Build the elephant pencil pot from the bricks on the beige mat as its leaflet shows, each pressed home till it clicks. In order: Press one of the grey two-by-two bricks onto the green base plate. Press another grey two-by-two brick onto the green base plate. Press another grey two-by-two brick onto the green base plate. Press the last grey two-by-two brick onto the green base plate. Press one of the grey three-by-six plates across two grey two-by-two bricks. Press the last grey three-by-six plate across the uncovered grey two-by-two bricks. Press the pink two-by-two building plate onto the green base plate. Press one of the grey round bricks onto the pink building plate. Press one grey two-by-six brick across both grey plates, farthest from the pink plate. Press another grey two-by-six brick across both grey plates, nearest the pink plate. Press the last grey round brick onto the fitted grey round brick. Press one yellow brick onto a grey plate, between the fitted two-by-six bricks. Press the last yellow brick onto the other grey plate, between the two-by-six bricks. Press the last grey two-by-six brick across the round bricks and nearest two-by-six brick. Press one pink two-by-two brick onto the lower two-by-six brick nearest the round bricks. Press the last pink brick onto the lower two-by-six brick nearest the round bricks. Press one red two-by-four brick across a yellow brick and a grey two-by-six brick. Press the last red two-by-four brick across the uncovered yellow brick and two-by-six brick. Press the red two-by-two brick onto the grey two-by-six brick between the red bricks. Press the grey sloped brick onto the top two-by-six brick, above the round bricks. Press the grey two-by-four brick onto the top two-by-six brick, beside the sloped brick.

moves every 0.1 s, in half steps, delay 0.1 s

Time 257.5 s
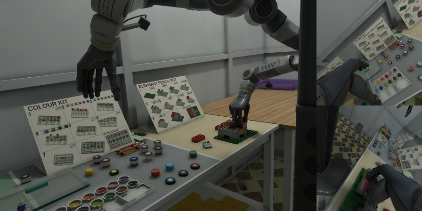C512 R591590523500600500424500435025t514526624i523567625m506567624r490543556l478541551e658519489 L462525406500600500566500425096t515512623i521394624m504394625r487393622l472396602e489453454

Rt500499500i500501500m500501500
Rt500498500i500502500m500502500
Rt500497500i499503500m500503500
Rt500496500i500504500m500503500
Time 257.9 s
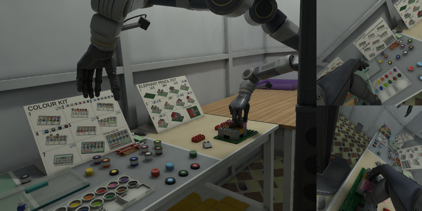C512 R591590523500600500424500435030t514524624i523569625m506569624r490543556l478541551e658519489 L462524406500600500566500425096t515512623i521394624m504394625r487393622l472396602e489452454

Rm500503500
Ri500503500m500501500
R502496498t500496500i500506500m500503500r500499502l500499501
R502472500500504500500i500507500m500503500r500499504l500499503
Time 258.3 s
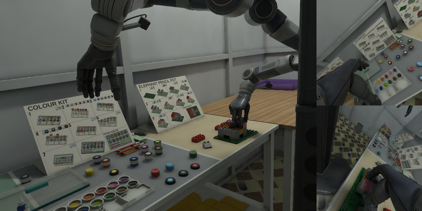C512 R591590523500600500424500435037t514520624i523572625m506572624r490543556l478541551e658519489 L462524406500600500566500425096t515512623i521394624m504394625r487393622l472396602e489452454

R498450508500510500500i501504501m500504501l500499503
R497454524500524500500i501500501r500499506l501499505
R496470538500540500500t501500501
R495484546500550500500i500499500r500499505l500500503
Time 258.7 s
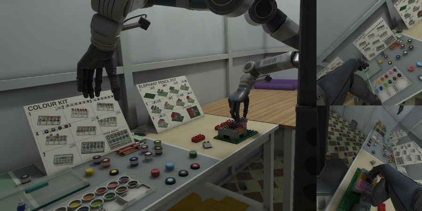C512 R591581527500600500416500446044t514517624i524577626m506576625r490541562l478540556e659518487 L462524406500600500566500425096t515512623i521394624m504394625r487393622l472396602e489452454

R494494548500550500500r500500502l500500502
R495498546500550500500r500500502l500500502
R495500546502550500500
R495500546502550500500
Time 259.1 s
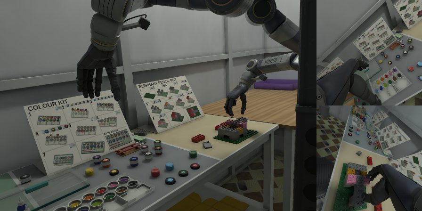C512 R589580537500600499402500481044t515517625i524576626m506576625r490540565l478540559e654521482 L462524406500600500566500425096t515512623i521394624m504394625r487393622l472396602e489452454

R495500546500550500500e477514485
R495500546500550500500
R495500546502550500500
R494498548502550500500
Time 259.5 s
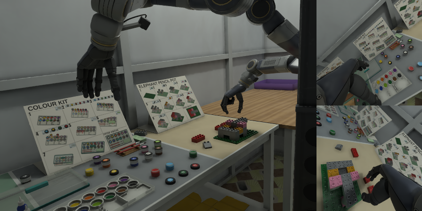C512 R587580549500600500403500524044t515517625i524576626m506576625r490540566l478540559e647526477 L462524406500600500566500425096t515512623i521394624m504394625r487393622l472396602e489452454

R494498548500550500500
R495500546500550500500
R495500546500550498500
R495506546500550498500
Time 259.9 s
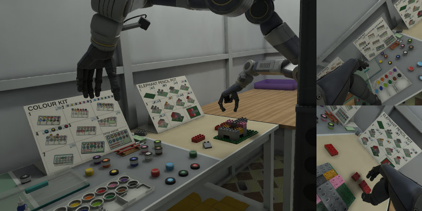C512 R586580558500600499416500555044t515517625i524576626m506576625r490540566l478540559e640530476 L462525406500600500566500425096t515512623i521394624m504394625r487393622l472396602e489452454

R495518544502548500500
R495540534502538500500
R497556524500526500500
R500556510500512500500
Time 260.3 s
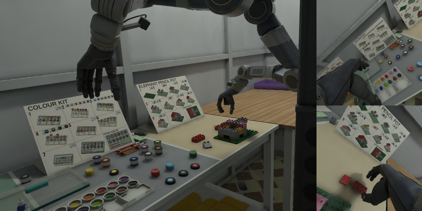C512 R585586567500600500438500578044t515517625i524576626m506576625r490540566l478540559e632535476 L462525406500600500566500425096t515512623i521394624m504394625r487393622l472396602e489452454

R502546502
R502526498
hold
hold
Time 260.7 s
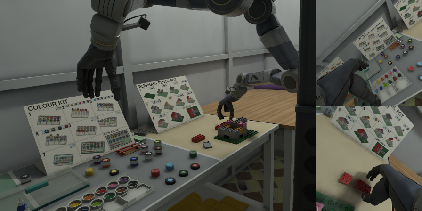C512 R584594568500600500441500580044t515517625i524576626m506576625r490540566l478540559e630536477 L462524406500600500566500425096t515512623i521394624m504394625r487393622l472396602e489452454

hold
R502516498
R502532498
R502534500
R502528500
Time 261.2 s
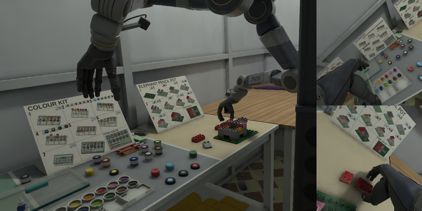C512 R585598568500600500440500580044t515517625i524576626m506576625r490540566l478540559e630536477 L462525406500600500566500425096t515512623i521394624m504394625r487393622l472396602e489452454

R502516498
hold
hold
Rt500505500i500495500m500496500
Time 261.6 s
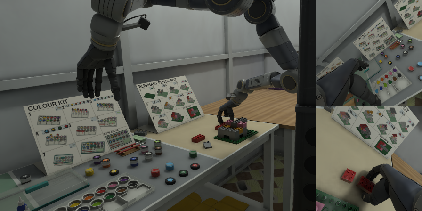C512 R585602568500600500440500580044t515517625i524576626m506576625r490540566l478540559e629536478 L462525406500600500566500425096t515512623i521394624m504394625r487393622l472396602e489452454

Rt500513500i500488500m500488500
Ri500488500m500488500
Rt500510498i499495499m500495499r500500499
Rt502521493i498492497m500492496r500500497l501500498
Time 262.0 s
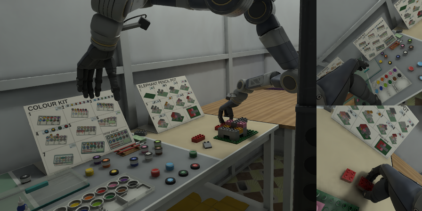C512 R585602568500600500440500580028t515524625i524568626m506568626r490540566l478540559e629536478 L462525406500600500566500425096t515512623i521394624m504394625r487393622l472396602e489452454

Rt503529489i498488496m499489494
R502498500i499486496m499487495r500500497l501500497
R502490500t503531487i498483494m499484493r500500497
R500480500t503532487i498482494m499483493l500500498
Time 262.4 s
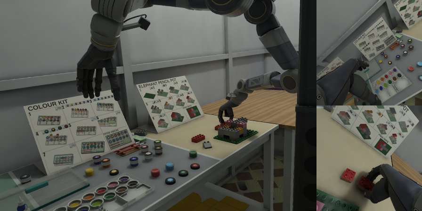C512 R585601568500600500440500580026t515528624i524568625m506568625r490540562l479540556e629536478 L462525406500600500566500425096t515512623i521394624m504394625r487393622l472396602e489452454

R502466498r500500497l500500498
R502450498i498483495m500484493l500500498
R500426500t503531488i498484495m500485494r500501497l500501498
R500404500t503529488l500501498
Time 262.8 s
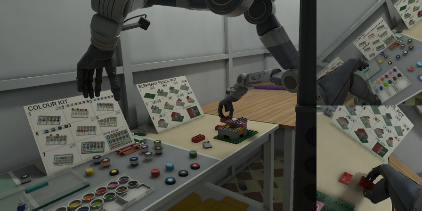C512 R585590568500600500440500580026t515528624i523568625m506568625r490540559l479540554e630535476 L462525406500600500566500425096t515512623i521394624m504394625r487393622l472396602e489452454

R502394498t503528489i499485495m499486494r500501498l500501498
R499394494i499485496m500486495l500501498
R494398478500498500500t502527490i499486496r499501498
R488408459m500487495
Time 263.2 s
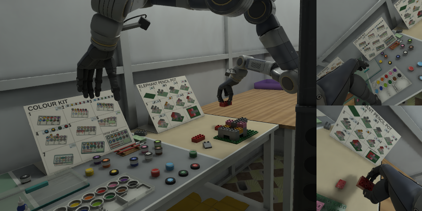C512 R584567566500600500440500580026t515527624i524568625m506568625r490541557l478541551e628536477 L462525406500600500566500425096t515512623i521394624m504394625r487393622l472396602e489452454

R481434433500498500500r499501499
R473460413500496500500
R469480402498494500500
R469498400498494500500t503526491r500501500
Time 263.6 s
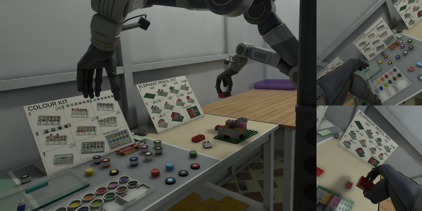C512 R578557549501600501438500578026t515527624i524568625m507568625r490542556l478542551e638528468 L462525406500600500566500425096t515512623i521394624m504394625r487393622l472396602e489452454

R469518402
R472536409500496502500
R477560430
R485584452500496502500
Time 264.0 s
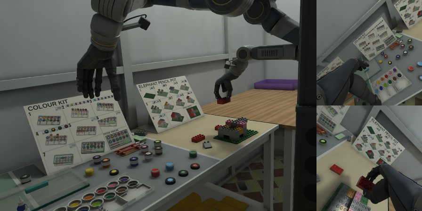C512 R572565530500600501436500577026t515527624i524568625m507568625r490543556l478542551e646514457 L462525406500600500566500425096t515512623i521394624m504394625r487393622l472396602e489452454

R493592476
R500588492
R502572498
R504552501
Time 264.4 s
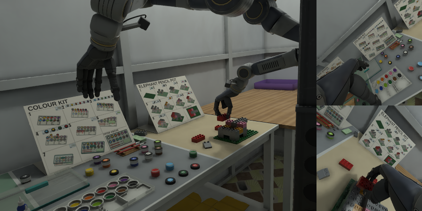C512 R571582527500600500435500576026t515527624i524568625m507568625r490543556l478542551e645514456 L462525406500600500566500425096t515512623i521394624m504394625r487393622l472396602e489452454

R504526501500500500500
R502508498
hold
hold
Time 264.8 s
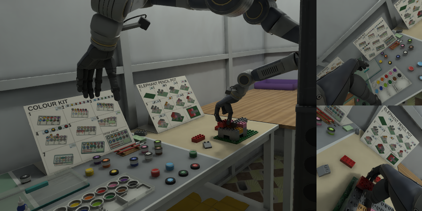C512 R571587527500600500435500576026t515527624i524568625m507568625r490543556l478542551e644515457 L462525406500600500566500425096t515512623i521394624m504394625r487393622l472396602e489452454

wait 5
R504500503500500502500
R507502507
R505504505500500502500
R504504501
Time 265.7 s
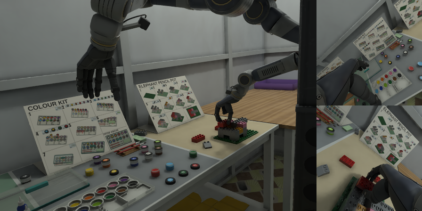C512 R572587528499600500435499576026t515527624i524568625m507568625r490543556l478542551e645515457 L462525406500600500566500425096t515512623i521394624m504394625r487393622l472396602e489452454

R502504498
R502504498
R500504500
R502506500
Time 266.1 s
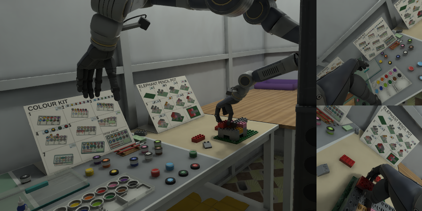C512 R572588527499600500435499576026t515527624i524568625m507568625r490543556l478542551e645515458 L462525406500600500566500425096t515512623i521394624m504394625r487393622l472396602e489452454

R502510500
R502516500
R502518498
R504520499t504529489m499487495
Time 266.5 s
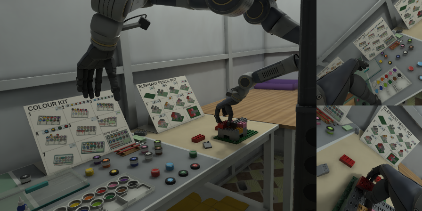C512 R571589528498600501435498576026t515527624i524567625m507567624r490543556l478542551e645516458 L463525406500600500566500425096t515512623i521394624m504394625r487393622l472396602e489452454

R504522499t504532488i498485496m499486495
Rt504533486i498485495m499485494
Rt504535486i498484495
hold
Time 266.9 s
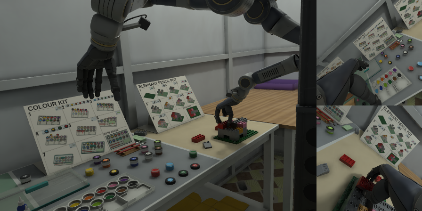C512 R571590528498600501435498576025t515527624i524567625m506567624r490543556l478542551e645516458 L462525406500600500566500425096t515512623i521394624m504394625r487393622l472396602e489452454

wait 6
R504510499
R504504499
R504502499
R504500499t503526491i498488497m500489496
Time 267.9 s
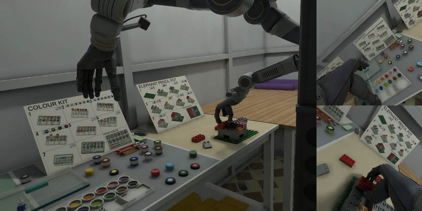C512 R571589528499600500435499576025t515527624i524567625m506567624r490543556l478542551e645516458 L462525406500600500566500425096t515512623i521394624m504394625r487393622l472396602e489452454

Rt501509498i499496499m500496499
Rt500499500i500501500m500501500
Rt500498500i500502500m500502500
Rt500497500i500503500m500503500
